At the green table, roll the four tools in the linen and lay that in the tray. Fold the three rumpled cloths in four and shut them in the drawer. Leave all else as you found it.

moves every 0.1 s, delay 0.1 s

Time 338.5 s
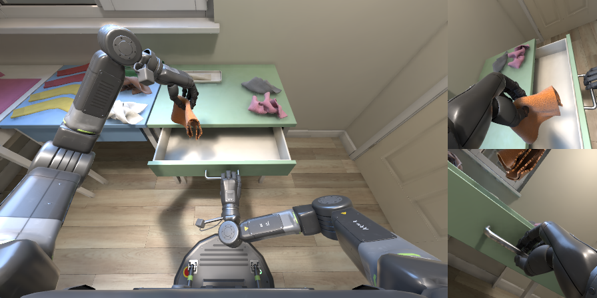C555 R506657317499566575500425566009t516536623i523561625m506561626r488562622l473565610e581619271 L473589351500600500414500450006t514460623i521440625m504438625r487443622l472443609e411584291 E500548

Rt499492501i498505499m499504498r500503499l499501499
Ri498505500m498504499r500502500l500501500
Rt500496501i499502501m498505499r499502500l500502500
Rt500496501i500503501m499504501r499504500l500504500
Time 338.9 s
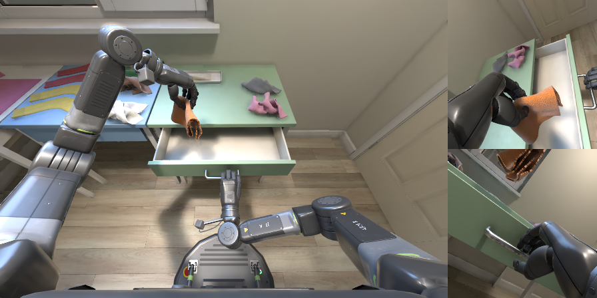C555 R505657317499567575500425567023t515529624i521567625m504567624r488566621l473568609e580619272 L473589351500600500414500450006t514460623i521440625m504438625r487443622l472443609e411584292 E500548

Rt500496500m500503501l500504500
Ri500502500m501501501
hold
Rt500497500i500502500m500502500r500502500l500502500
Ri500502500m500502500l500502500
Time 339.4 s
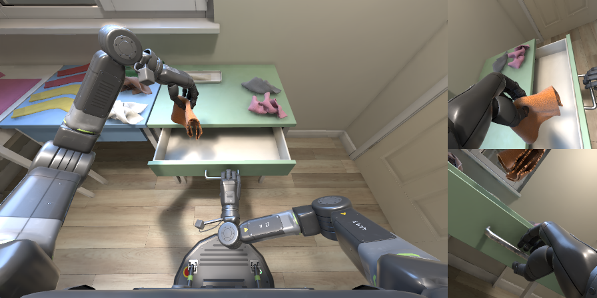C555 R505657317499567575500425567033t515523624i521571625m504571625r487571621l473573609e580619272 L473589351500600500414500450006t514460623i521440625m504438625r487443622l472443609e411584292 E500548

Rr500502500
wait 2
R501494494i500501500l500501500 L503501500501502499500
R502488489499500499500t500499500i500502500m500501500r500501500l500502500 L507504500501504498500
R505481486498499499500 L511508501501507497500
R510475487496498499500t500498500m500502500r500502500l499502500 L513510502502509497500
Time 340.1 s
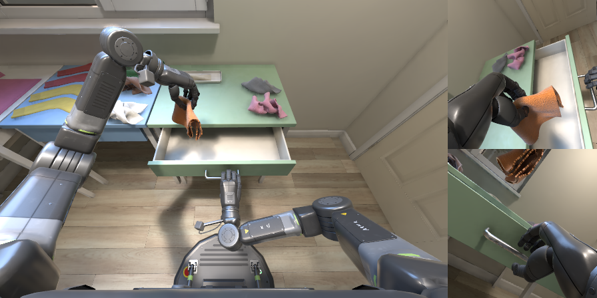C555 R506654314499567574500426567035t515522624i521572625m504572625r487572621l473575609e582619271 L474591351502600500412502453006t514460623i521440625m504438625r487443622l472443609e412586292 E500548

R515472492494496500500 L514511503503510496500r500501500
R518471497492495500500t500498500i500501500m500502500r500502500 L515512502502510495500
R520471502491495500500l500501500 L515512502502510495500
R520471503491495499500t500498500i500502500r500502500l500502500 L514511503502509496500
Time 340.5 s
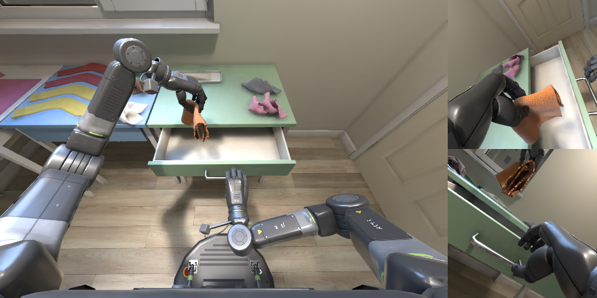C555 R511644311496574567496433574039t515520624i521573625m504574625r487574621l472576609e594612273 L480596353508600502406508466006t515460623i521439625m504438625r487443622l472443609e415589292 E500548

R521472504491494499500m500501500 L514511503502509496500
R521473505491495499500t500498500m500501500 L514512502502510495500
R523475508491496499500e531468504 L514512502501510495500
R523478510491496499500i500501500m500501500l500501500e530466503 L513512503501509495500
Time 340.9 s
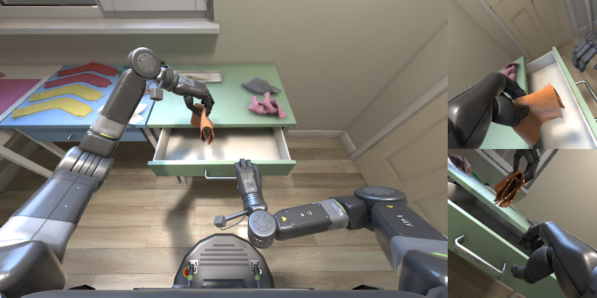C555 R520633313492582557489443581042t515518624i521575625m504575625r487576621l472578609e606601274 L486601354515599503403515479006t516460622i521439625m504438625r487444622l472443609e420592292 E500548

R524481513491497499500e530465500 L513513502501508495500
R525483515491498499500t500499500m500501500r501501500 L513515501501507494500
R525483516492498498500 L513515501501506494500
R525484516492498498500i500501500m500501500r500501500l500501500 L513515501501504494500t501486495
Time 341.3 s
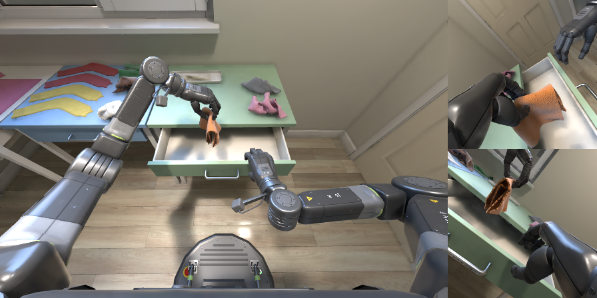C555 R529627318492589545485454587044t515518624i521576625m504576625r488576621l472579609e618588273 L492607355522597502403523490006t516460622i521439625m504438625r487444622l472443609e424595292 E500548

R525484516492498498500 L512515500501503494500
R525483516492498499500r500501500 L511517499501502494500
R525484516493498499500 L511517499501502493500
R524485516493498499500e517471488 L511517499500502493500m500506498r500501500
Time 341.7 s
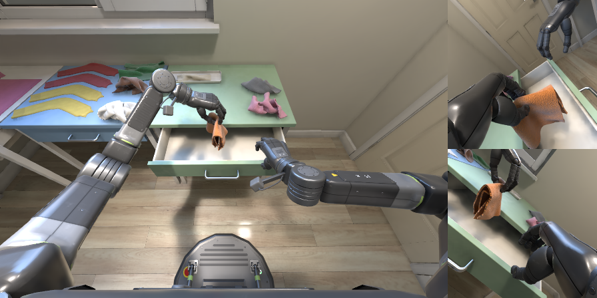C555 R539621324493593535481464592045t515517624i521577625m504577625r488577621l472580609e626576269 L497614356530595502405530494005t516459623i521439625m504438625r487444622l472443609e427599290 E500548

R525485517495498499500e513474488 L511517500500502493500
R525486516496498499500 L511517500500502494500
R526487516497499499500 L511517500501502494500i499512496
R525487516497499499500 L511516499501502494500
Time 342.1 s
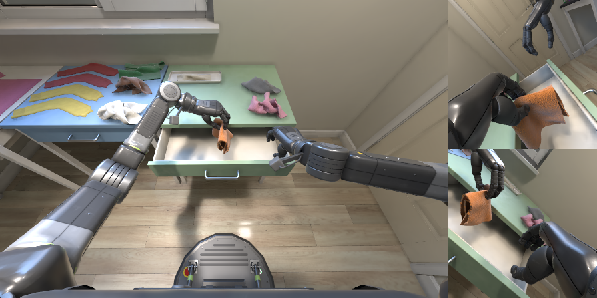C555 R550615331493596528478471593045t515517624i521577625m504577625r488578621l472580609e632566263 L502621356539592501408539497005t516459623i521439625m504439625r487444622l472443609e432603289 E500548

R524487516497499499500 L509518499500501494500
R525486516497498499500 L508518499500501494500
R526486517 L506519500500501495500
R525487516498499499500 L504519499500501496500
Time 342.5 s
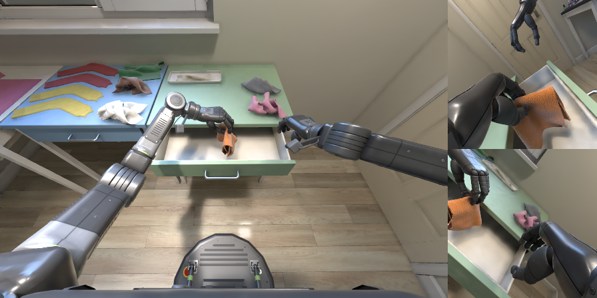C555 R560611338494597523476476594045t515517624i521577625m504577625r488578621l472580609e635561258 L506629356546589501411546499005t516459623i521438626m503439625r487444622l472443609e436606287 E500548

R522489514498499499500 L502518499
R518490512498499499500 L501516499500500498500
R514491509 L500511499
R509493506499499500500 L500507499
